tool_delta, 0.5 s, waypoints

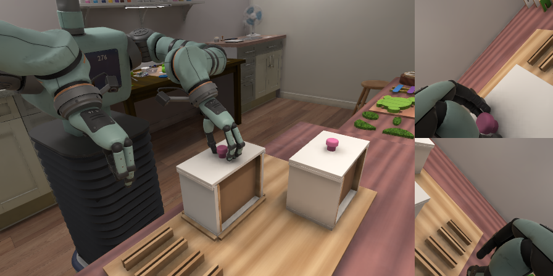R -149 218 332, 0 100 0, 72 0 -69, 6, tips 13 26 105, 13 53 105, 5 37 62. L 13 266 480, 2 100 0, -73 1 68, 32, tips 12 -18 104, 18 -62 105, 4 -64 105. Base. Camera 1207, -3 43 90, 100 7 0

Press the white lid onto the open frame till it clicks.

R500502501500500500499t500500500i500500500m500500500 L500499516499500500507t501505501i500497501m499501501 B500500500
